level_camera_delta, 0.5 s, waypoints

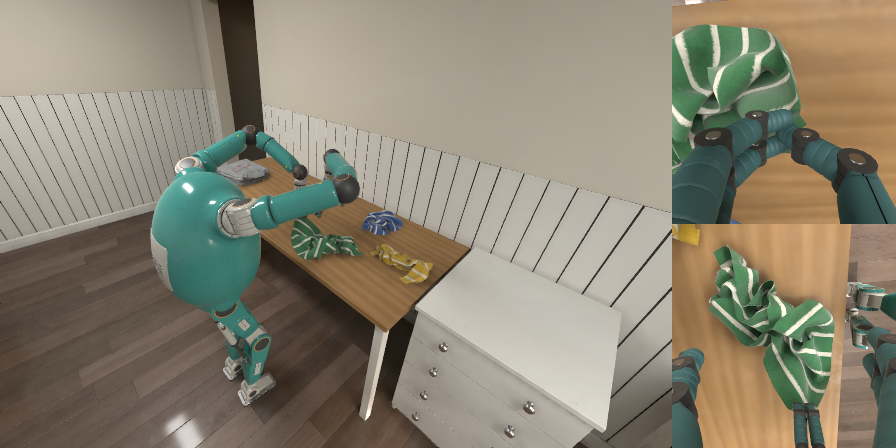R 4 603 1116, 1 100 0, -73 1 -68, 126, tips 0 -75 146, 12 74 147, -12 74 146. L -142 720 1238, 1 100 -1, -61 1 79, 0, tips 0 2 143, 12 -1 144, -12 -3 145. Base. Camera 1666, 2 52 85, 100 -5 0

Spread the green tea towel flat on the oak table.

R500500500t500500500i500499500m500499500 L495407536500514500500t500486492i500509496m500511494 B500500500
